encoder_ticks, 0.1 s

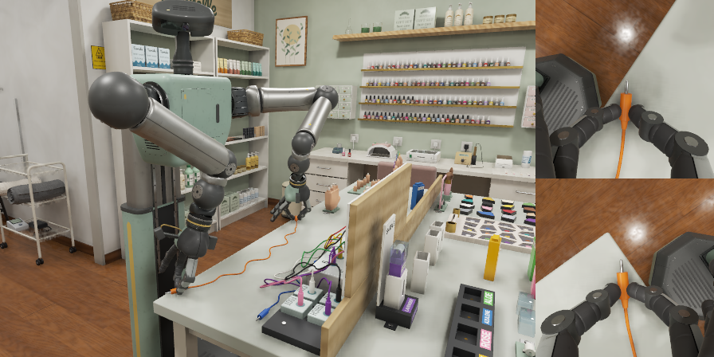R joints 99 44 -130 130 -78 -8 24, 312 -308 869, -17 -29 -94, -86 51 0, 5, tips 0 -13 145, 23 86 140, 0 10 146, -23 87 140. L joints 98 43 -129 130 -79 -8 25, 312 303 869, -16 29 -94, 87 50 0, 6, tips 0 13 145, 23 -90 139, 0 -11 146, -23 -88 140. Torso joints 768. Base. Camera 915 -890 1323, -51 83 -23, 85 53 1
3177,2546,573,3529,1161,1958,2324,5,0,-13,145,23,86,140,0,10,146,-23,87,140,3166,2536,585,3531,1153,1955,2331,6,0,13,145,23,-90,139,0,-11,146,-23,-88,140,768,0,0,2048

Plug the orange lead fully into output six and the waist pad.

3175,2548,573,3526,1164,1958,2318,0,0,-10,144,23,87,140,0,4,144,-23,86,140,3165,2537,586,3527,1155,1957,2325,0,0,10,143,23,-93,137,0,-6,144,-23,-88,140,768,0,0,2048
